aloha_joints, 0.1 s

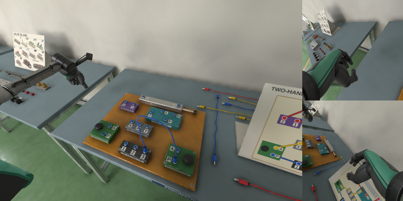R joints 74 100 -54 117 124 -53 -16, 432 -316 1140, 13 30 -94, 82 50 27, 31, tips 15 24 124, 23 70 125, 6 70 126, -10 40 66, -21 39 60. L joints 57 69 -51 75 48 -63 68, 575 562 929, 14 -10 -99, -57 -82 0, 6, tips 17 -31 107, 18 -62 108, 6 -43 74, -10 -40 66, -22 -39 60. Torso joints 273. Base. Head 18 36. Camera 125 26 1335, 71 24 -66, 30 -95 -3
[0.998, 1.207, -0.892, 1.315, 0.842, -1.100, 1.181, 0.07, 0.017, -0.031, 0.107, 0.018, -0.062, 0.108, 0.006, -0.043, 0.074, -0.010, -0.040, 0.066, -0.022, -0.039, 0.060, 1.292, 1.754, -0.934, 2.037, 2.169, -0.925, -0.284, 0.32, 0.015, 0.024, 0.124, 0.023, 0.070, 0.125, 0.006, 0.070, 0.126, -0.010, 0.040, 0.066, -0.021, 0.039, 0.060, 0.273, 0.000, 0.000, 0.000, 0.307, 0.634]

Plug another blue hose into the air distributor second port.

[0.999, 1.204, -0.892, 1.313, 0.841, -1.101, 1.180, 0.07, 0.017, -0.031, 0.107, 0.018, -0.062, 0.108, 0.006, -0.043, 0.074, -0.010, -0.041, 0.065, -0.021, -0.040, 0.059, 1.292, 1.752, -0.934, 2.035, 2.168, -0.925, -0.284, 0.32, 0.015, 0.024, 0.125, 0.023, 0.070, 0.126, 0.006, 0.070, 0.126, -0.010, 0.041, 0.066, -0.021, 0.039, 0.060, 0.273, 0.003, 0.007, -0.090, 0.307, 0.634]
